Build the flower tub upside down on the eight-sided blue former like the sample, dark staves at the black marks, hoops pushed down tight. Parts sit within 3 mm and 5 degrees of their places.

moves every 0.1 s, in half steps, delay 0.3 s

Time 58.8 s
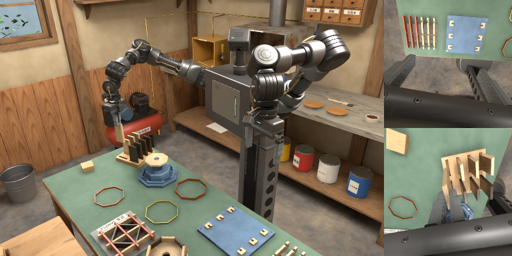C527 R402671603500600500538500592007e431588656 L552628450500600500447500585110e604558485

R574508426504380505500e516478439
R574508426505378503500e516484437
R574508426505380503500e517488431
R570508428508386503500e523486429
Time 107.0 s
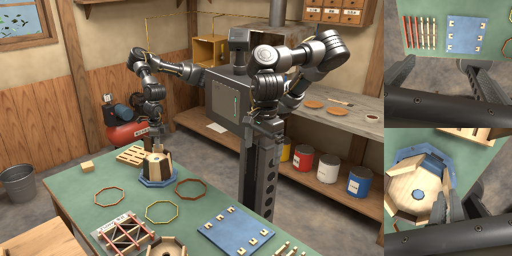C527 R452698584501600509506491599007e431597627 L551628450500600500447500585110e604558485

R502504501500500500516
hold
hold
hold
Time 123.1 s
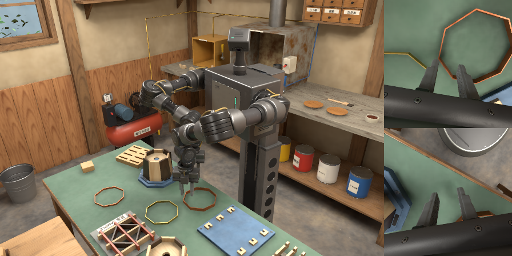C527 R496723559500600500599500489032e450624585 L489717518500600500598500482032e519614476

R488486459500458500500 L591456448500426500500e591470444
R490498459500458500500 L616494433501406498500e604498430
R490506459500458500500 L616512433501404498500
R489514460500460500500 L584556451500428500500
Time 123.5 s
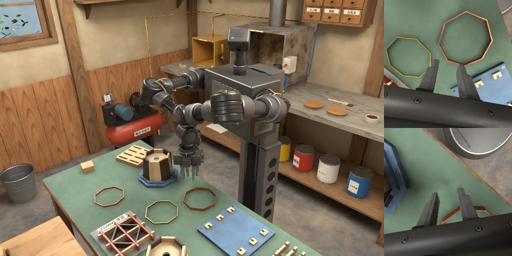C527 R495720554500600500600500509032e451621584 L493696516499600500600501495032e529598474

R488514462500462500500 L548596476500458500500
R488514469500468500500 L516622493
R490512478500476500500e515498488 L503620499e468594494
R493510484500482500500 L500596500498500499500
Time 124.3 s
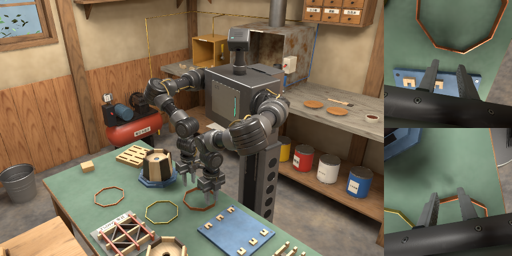C527 R491723541500600501586499551032e457621580 L515720503500600500583500556032e542618459

L497500501
hold
L500500500
hold
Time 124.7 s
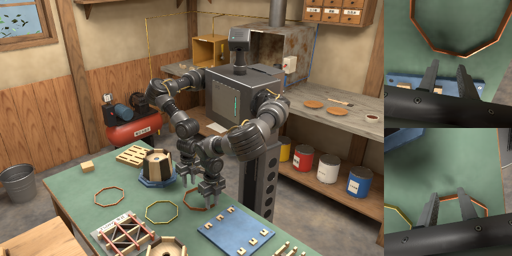C527 R491724540500600501583500556032e458621579 L516724503500600499583500556032e541621459

R502508501 L502506501
R502520501 L499518502
R503530499 L498528503
R503530495 L496530507
R505522491e503528495 L496522510
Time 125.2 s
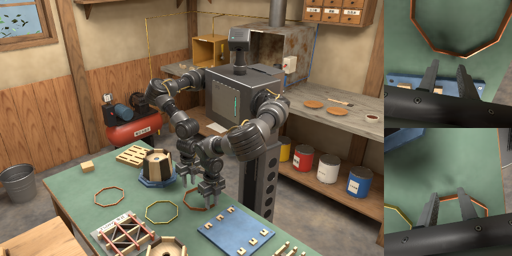C527 R491724540500600501583500556032e458621579 L515724503500600499583500556032e541622459

R506512490e499526497 L494512510
R506504494e498518499 L495502509
Re500510500
R502488497 L498488503
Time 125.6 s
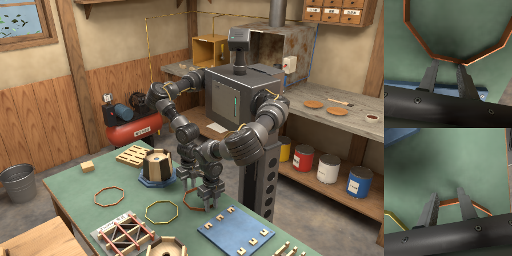C527 R491729539500600501583500556032e459626578 L515729504500600499583500556032e539626460

R502468497 L498470503
R502440497 L498440503502500501500
R504412498 L498412503
R504394498 L500394504e525408501
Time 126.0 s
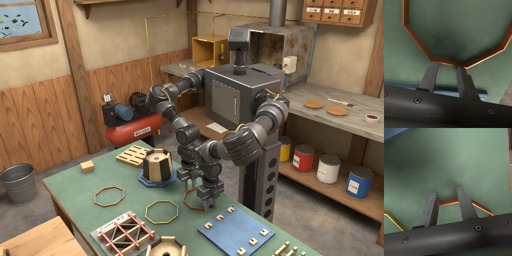C527 R492729538500600501583500556032e458627578 L514729504500600499583500556032e538625460

R504386498 L500386504
R500386500e502404523 L496386507
R494386506498500499500e501402529 L490386513
R476406520e485418543 L473408528502498501500
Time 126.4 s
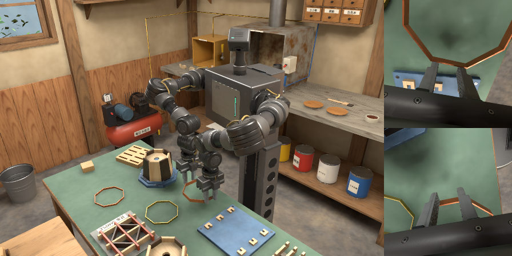C527 R492716538500600501583500556033e458619579 L514716504500600499583500556032e541615460

R449442544498496499500e456452560 L449442553502496501500
R426474562e438474574 L427474572
R413490573499494497500 L413490583500494500500
R412496575499494497500 L414496586500494500500
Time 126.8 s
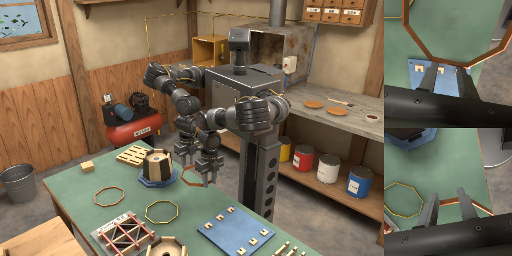C527 R489694541499600501583500556033e455600588 L512694507500600499582501557032e543596465

R414498574498494499500 L417498585502494501500
R417498573500494500500 L420498584502494501500e420500575
R418498572500494500500 L421498583502494501500e427502577
R415498572500494500500 L418498583502494501500e431502582
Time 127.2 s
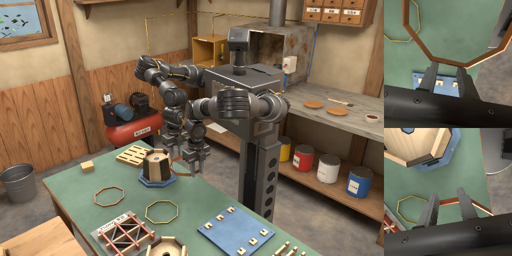C527 R473693554500600501581500559033e442599603 L497693521501600499580500559032e525595478

R414498574498494499500 L416498587502494501500e434508584
R414500574498494499500 L417498585501494503500e440508585
R416498571500494500500 L418498583501494503500e446510587
R426498562500494500500 L426498574501494503500e455508580
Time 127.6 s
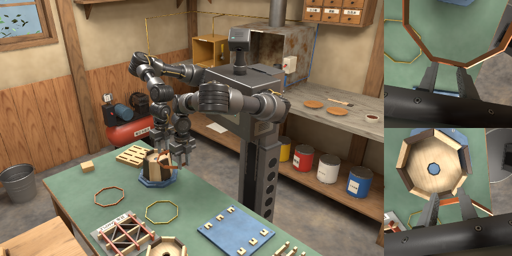C527 R459692566500600501578500562033e435598616 L484692534501600499578500562032e515596489

R441498550 L442498560
R464498532 L460498541
R483498516 L479498522503498502500
hold
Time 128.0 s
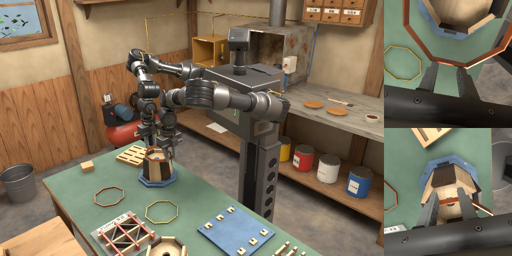C527 R443693580500600501576499565033e429598633 L470693549501600499576500565032e504597506

hold
hold
R502498497
hold
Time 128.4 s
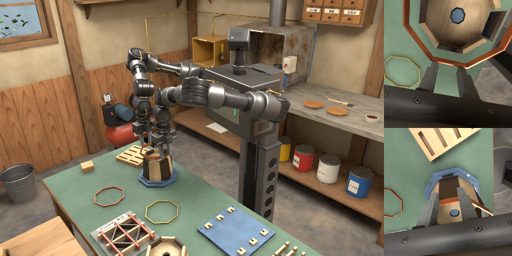C527 R438693584500600501575499566032e428599639 L465693554501600499575500566032e501598511

hold
hold
R508510498497500501500 L502510504501500503500
R510522499498500503500 L506524506500500504500
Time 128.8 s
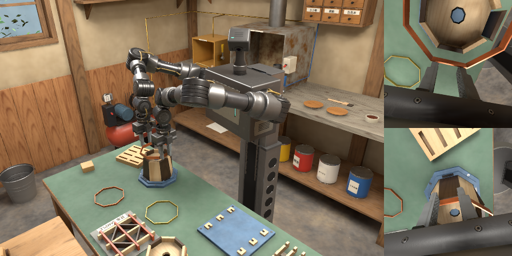C527 R438693584500600501575499566033e428599639 L465693554500600500575500566032e502598511

R509534501 L506536506
R506538499e495522490 L500538504
R503540495e494522491 L497540501
R500540493e495524490 L496540500
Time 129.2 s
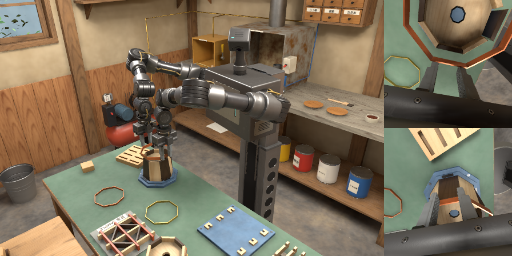C527 R439694584499600500575500566033e427600639 L465695554499600499575501566032e501600511

R500540493e494524491 L496540500
R499542494 L496542500
R500552496 L494550501
R502564497 L496562502
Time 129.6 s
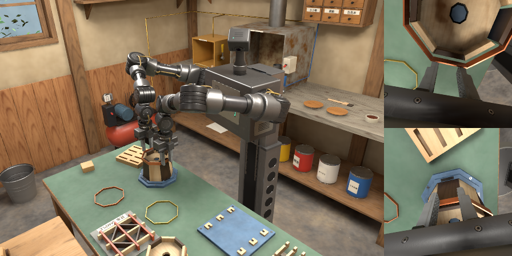C527 R439703584498600500575501566033e426606636 L465703554499600499575501566032e499607511

R502564497 L498564503e488544509
R502554497 L498554503
R503532495 L499532502
R505514496497500501500 L499514502
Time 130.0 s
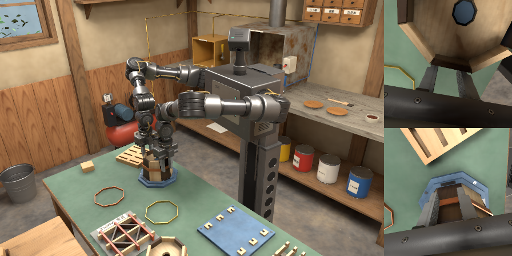C527 R438712584498600501575501566033e425611634 L465712553499600499575501566032e497612511

hold
hold
hold
hold
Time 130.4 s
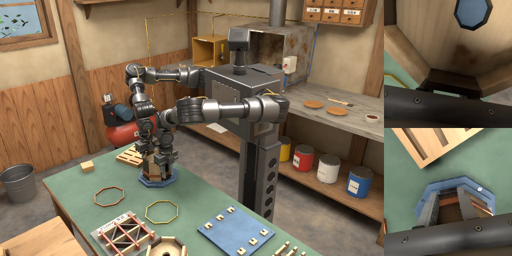C527 R438719584498600500575502566032e424617633 L465719553499600499575501566032e496617512

R500498500 L500498500
R498496503 L501494498
R498484503 L501482498
R499474502 L501472498
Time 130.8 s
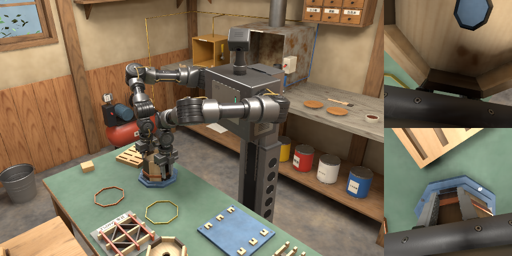C527 R438719584498600500575502566032e424617633 L465719553499600499575502566032e496617512

R502476497 L498476503
R507488493 L496488507
R507504493 L494502506
R502512497 L496510502
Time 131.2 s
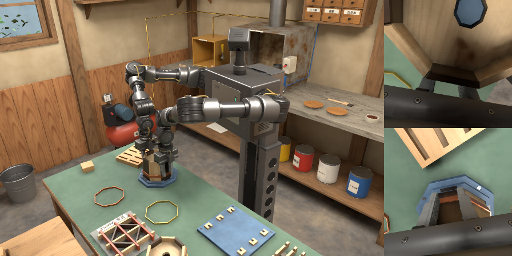C527 R438715584498600499575502566032e424615635 L465716553498600499575502566032e497615511

R500516500 L500516500
R500516500 L500516500
R500518500 L501518498
R500520500 L501520498
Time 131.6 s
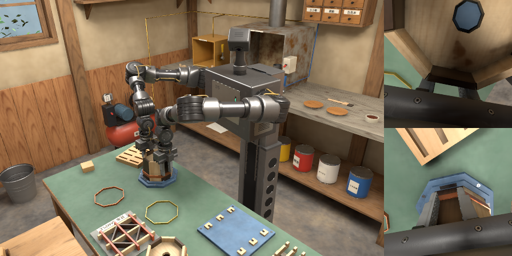C527 R438717583498600499575502566033e424615633 L464716554498600499575502566032e496615512

R498518499
hold
hold
hold
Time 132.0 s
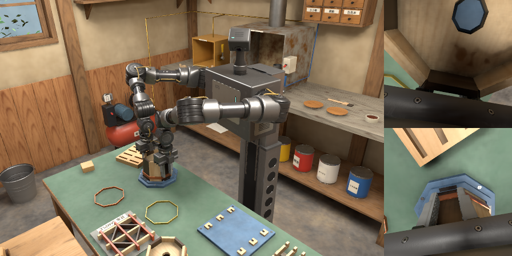C527 R438718583498600499575502566032e424617633 L464719554498600500575502566032e496617512

R498492503 L502486497
R497468505e504468509 L503462495
R495426504 L503418495e515434495
R500394500 L505390491e523412493
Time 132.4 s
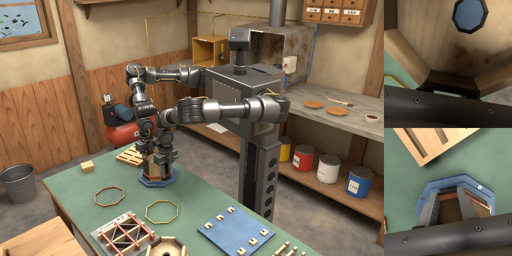C527 R438719583498600499575502566033e424617633 L464719554498600500575502566032e496618512

R511386479500508500500 L503386464498510499500e535410474
R521402452500516500500 L502410428498520499500e544430452
R531440411501528498500 L497448387501530498500e549456432
R542476383501536498500 L494480362501536498500
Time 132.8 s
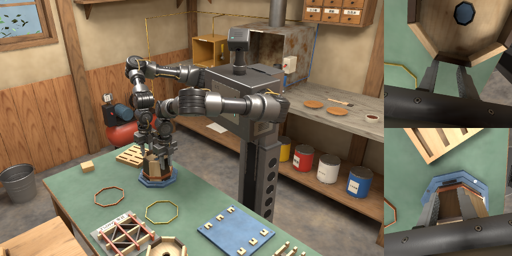C527 R438705584498600499575502566032e425608636 L465703553498600499575502566032e499607510

R551498367501542498500 L494498350501540498500
R551500367500544500500 L495500351500540500500
R551500372498544499500 L496500354500540500500
R554502371498542499500e566520381 L496502354498542499500e540494450
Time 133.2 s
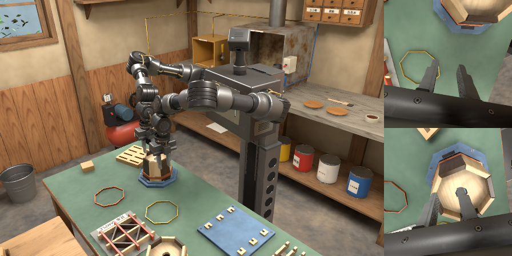C527 R444694567499600500586501550032e431600625 L464694532499600500587501550032e508598499

R551514372498542499500e574526384 L496510354498542499500e534512453
R548532377500540500500 L494524358500540500500e526536450
R541564396500534500500 L497556376500534500500e513576449
R531594420500524500500 L497588402500528500500e501592461
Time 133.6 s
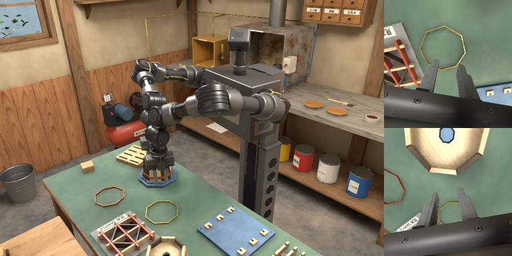C527 R455695539500600500598500521032e445605596 L463694501499600500598501522032e518597485

R515616457497514501500 L499618445
R502618485497506501500 L498624477498508499500
R497600501 L498606499
R497572505 L497574505e491566499
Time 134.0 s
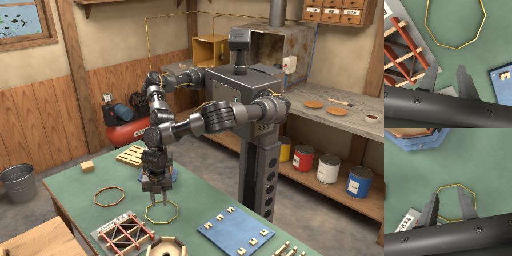C527 R462710523500600501600500503032e457618580 L463709480500600501600500503032e519612477

R499538502 L499540502
hold
R500500500 L500500500
hold
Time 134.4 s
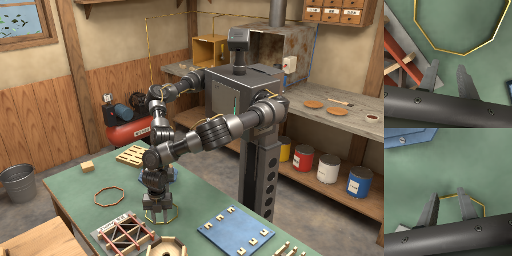C527 R462725523500600500600500502032e457630579 L463725480501600500600499502032e517626477

hold
hold
hold
R498512499 L501512503
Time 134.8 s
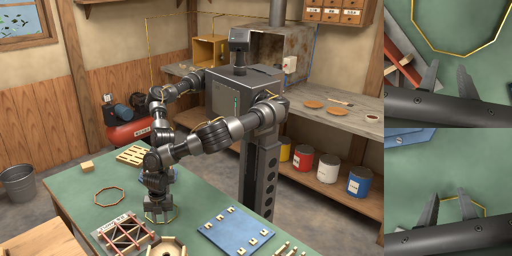C527 R462725523500600500600500502032e457630579 L463725480500600500600500502032e517626477

R498522499 L500522504
R498528496 L497528508
R500522493 L497522508
R501512491 L498514511
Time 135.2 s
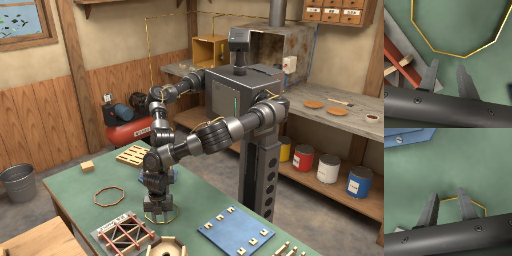C527 R462727523500600500600500502032e457630579 L463726481500600500600500502032e517626477

R501504491 L501504510
R500500493 L501500510
R500496496 L501496506
R499480497 L500482507
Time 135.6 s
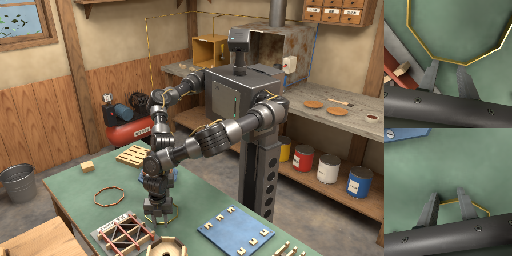C527 R462730521500600500600500502032e459634577 L462730482500600500600500502032e516629478

R500458496 L500458504
R500428496e494442506 L500428504502500501500
R502404497 L501404506
R501390498 L500392507
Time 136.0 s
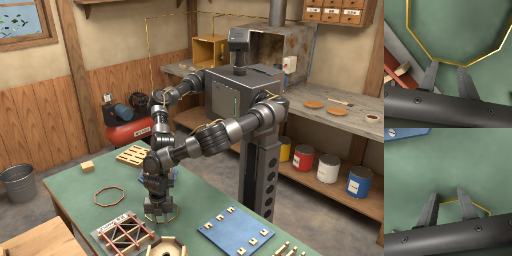C527 R461727521500600501600500502033e459632577 L462727482500600499600500503032e516627478

R501388498 L500390507
R499388502 L498388511
R498394511 L497394520
R495422542498502499500e470430545 L492422551503502499500
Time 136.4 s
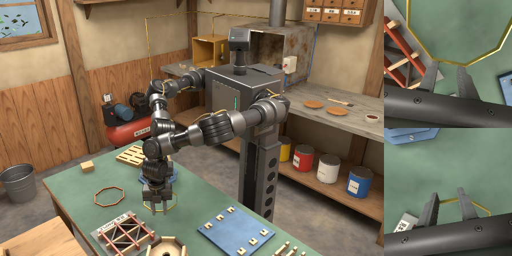C527 R461709521499600501600501502033e458618579 L462709482499600499600501503032e519615476

R491452575e448436569 L486452583503504499500
R486480599498504499500e431456585 L480480608e469480542
R483492607498504499500e427476591 L477492617501504498500
R485496608498504499500e432486592 L479498618501506498500
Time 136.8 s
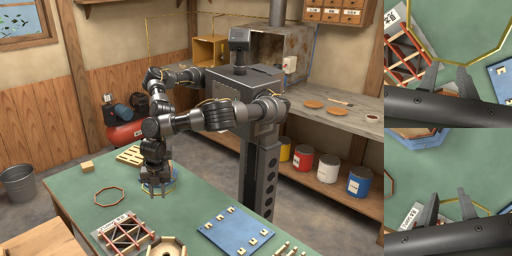C527 R461694526499600501600501502033e456608583 L462694487500600500600500502032e520606478

R488496608498504499500 L481500618
R489498606498504499500 L482498616502504501500
R489498606500504500500 L482498616502504501500
R486498606500504500500 L480498617502506501500
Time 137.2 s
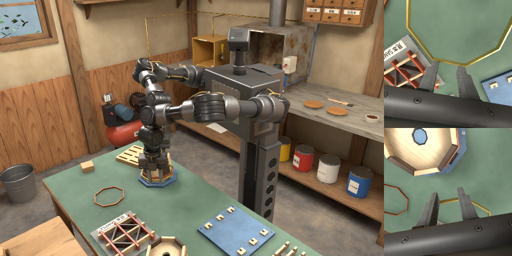C527 R458693546499600500600501499032e443602599 L458693507500600499600500499032e513604487

R486498606498504499500e463492595 L480500617e461494575
R486498606498504499500 L481500615503506499500e464488581
R489498601498504499500 L483498612e468488582
R491498586500504500500 L486498595
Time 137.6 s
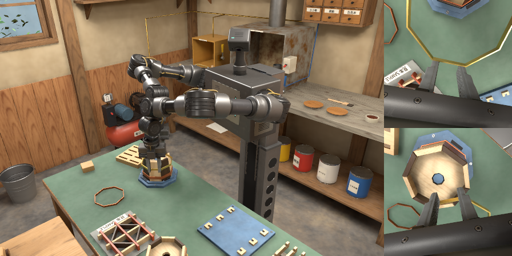C527 R455693567499600501600501497032e434601616 L454693528500600499600500497032e506604498

R493498561 L488498573502502501500
R496498533 L493500542
hold
hold
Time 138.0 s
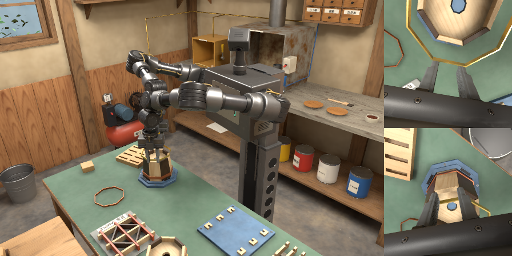C527 R453693586500600501600500494032e428600636 L451693548500600499600500495032e499603515

hold
hold
R501512498 L500512507503502499500
R501526498497502501500 L500526507
